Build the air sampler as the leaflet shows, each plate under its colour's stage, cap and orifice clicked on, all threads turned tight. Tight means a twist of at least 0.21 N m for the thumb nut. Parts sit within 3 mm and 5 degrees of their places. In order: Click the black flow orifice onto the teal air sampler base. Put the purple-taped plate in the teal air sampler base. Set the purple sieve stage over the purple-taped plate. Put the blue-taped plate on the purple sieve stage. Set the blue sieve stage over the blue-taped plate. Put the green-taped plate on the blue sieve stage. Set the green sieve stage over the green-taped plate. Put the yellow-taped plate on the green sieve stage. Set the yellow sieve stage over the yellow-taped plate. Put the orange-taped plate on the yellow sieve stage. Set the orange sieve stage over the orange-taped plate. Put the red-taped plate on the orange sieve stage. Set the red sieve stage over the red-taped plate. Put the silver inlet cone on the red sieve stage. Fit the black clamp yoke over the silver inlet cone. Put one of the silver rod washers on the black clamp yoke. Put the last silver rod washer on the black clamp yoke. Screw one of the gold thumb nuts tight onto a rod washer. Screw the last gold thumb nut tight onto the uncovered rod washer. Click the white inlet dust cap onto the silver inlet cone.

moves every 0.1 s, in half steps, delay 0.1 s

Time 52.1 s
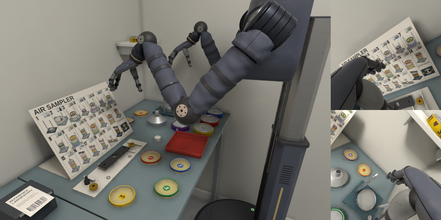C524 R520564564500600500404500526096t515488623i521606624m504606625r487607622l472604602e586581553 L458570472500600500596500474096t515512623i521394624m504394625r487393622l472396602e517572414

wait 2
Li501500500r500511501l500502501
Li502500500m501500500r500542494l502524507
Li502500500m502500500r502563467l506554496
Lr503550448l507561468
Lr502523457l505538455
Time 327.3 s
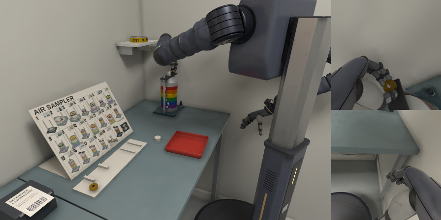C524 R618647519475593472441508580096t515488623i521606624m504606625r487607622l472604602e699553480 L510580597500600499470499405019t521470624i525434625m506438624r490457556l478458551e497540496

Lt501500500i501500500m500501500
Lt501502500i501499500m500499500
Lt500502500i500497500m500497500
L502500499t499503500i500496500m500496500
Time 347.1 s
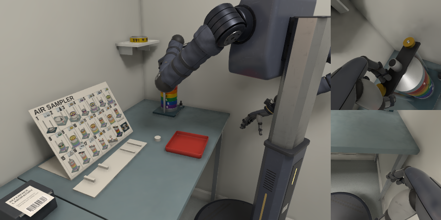C524 R618647519475593472441508580096t515488623i521606624m504606625r487607622l472604602e699553480 L501579570500600500557500418030t515476624i524432625m506430625r490459566l478461560e499563477

L457502481
L452502469m500499500
L451500468
L479500458t493493499
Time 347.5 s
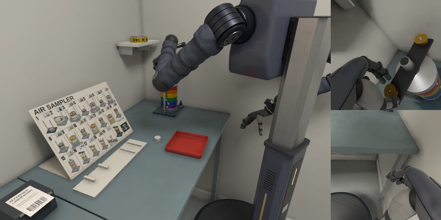C524 R618647519475593472441508580096t515488623i521606624m504606625r487607622l472604602e699553480 L492579565500600500557500418035t517480625i524431625m506430625r490459566l478461560e495563472

L518502455
L540502486t500499500
L545498521
L554500536
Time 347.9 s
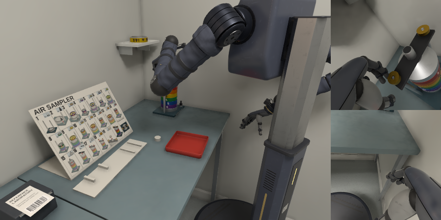C524 R617647519475593472441508580096t515488623i521606624m504606625r487607622l472604602e699553480 L495579561500600500558500418035t514476624i523423626m506430625r490459566l478461560e496566470

L555500533i501509499e518496535
L527500540i500508499m501505499
L485500543i500502500m501509498
L463498514i500499500m500503499
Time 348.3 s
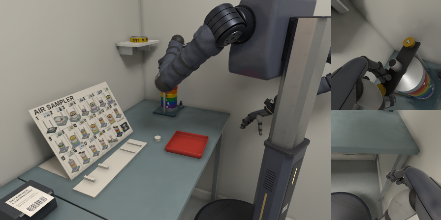C524 R618647519475593472441508580096t515488623i521606624m504606625r487607622l472604602e699553480 L501579570500600500557500418030t515476625i524432625m507430625r490459566l478461560e499563477

L457500481
L452502469m500499500
L451500470
L473500473t494493499
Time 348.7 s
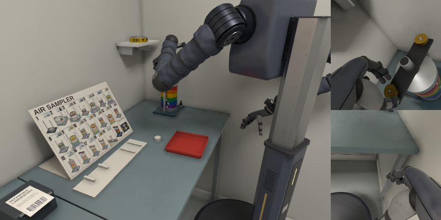C524 R618647519475593472441508580096t515488623i521606624m504606625r487607622l472604602e699553480 L492579565500600500557500418035t517481625i524430625m507431625r490459566l478461560e495563472

L505502478t497494499
L517502489t499499499
Lt501500500
Lt501501500
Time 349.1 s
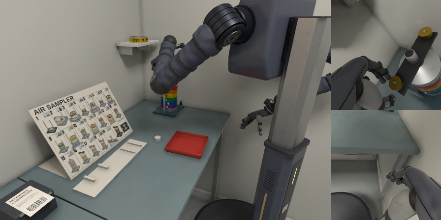C524 R618647519475593472441508580096t515488623i521606624m504606625r487607622l472604602e699553480 L493579562500600500557500418030t514476624i524430625m507430625r490459566l478461560e495564469

hold
hold
hold
L500500500
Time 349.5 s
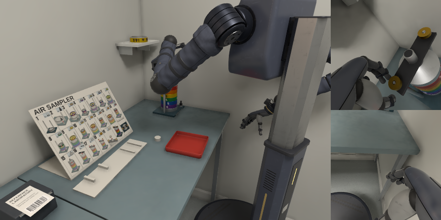C524 R618647519475593472441508580096t515488623i521606624m504606625r487607622l472604602e699553480 L492579562500600500557500418031t515476624i524430625m507430625r490459566l478461560e495564470

L500500500
hold
hold
L503502485
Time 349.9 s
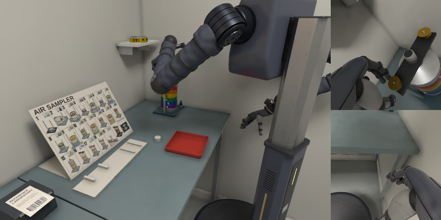C524 R618647519475593472441508580096t515488623i521606624m504606625r487607622l472604602e699553480 L492579562500600500557500418031t515476624i524430625m507430625r490459566l478461560e495564469

L510502474
L523500494
L537498524
L553500534i500505499
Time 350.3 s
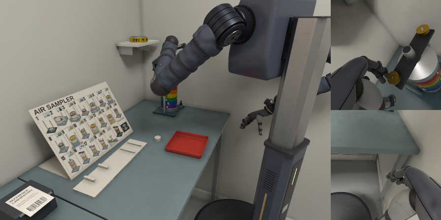C524 R617647519475593472441508580096t515488623i521606624m504606625r487607622l472604602e699553480 L495580561500600500558500418034t515476624i523423626m507430625r490459566l478461560e496566470

L558500533i500509499
L527500540i500508499
L485500543i500502500m500508499
L463498514i500499501m500503500e485484504
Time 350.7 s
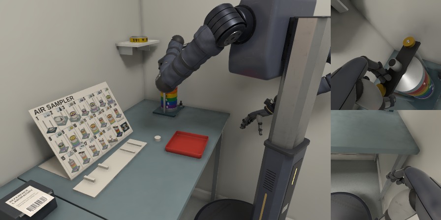C524 R618647519475593472441508580096t515488623i521606624m504606625r487607622l472604602e699553480 L500579570500600500557500418030t515476624i524432625m507430625r490459566l478461560e499564477

L457502481m500501500
L451500468i500499500m500499500
L451500468
L480500459t493493499
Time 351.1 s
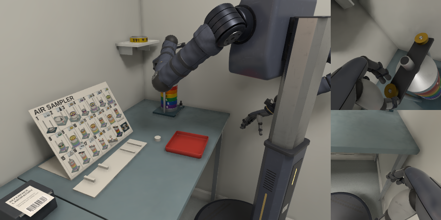C524 R618647519475593472441508580096t515488623i521606624m504606625r487607622l472604602e699553480 L491579565500600500557500418035t516480625i524431625m507430625r490459566l478461560e495563471

L519502457t497495499
L537500486t500499500
L543500519
L553500534
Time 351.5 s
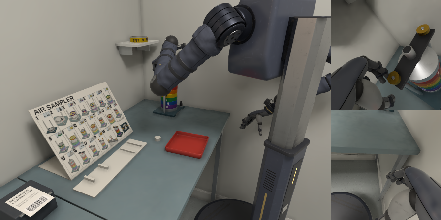C524 R618647519475593472441508580096t515488623i521606624m504606625r487607622l472604602e699553480 L495580561500600500558500419034t514476624i523423626m507430625r490459566l478461560e496565469

L556500535i501508499
L527500540i500508499
L487500541i500502500m500508498
L463498514i500499500m500503499
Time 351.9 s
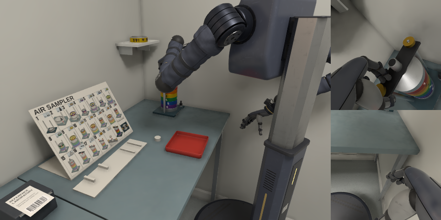C524 R618647519475593472441508580096t515488623i521606624m504606625r487607622l472604602e699553480 L500580570500600500557500418031t515476624i524432625m506430625r490459566l478461560e499564477

L457502481m500501500
L452502469m500499500e471498464
L449500469
L473500473t494493499
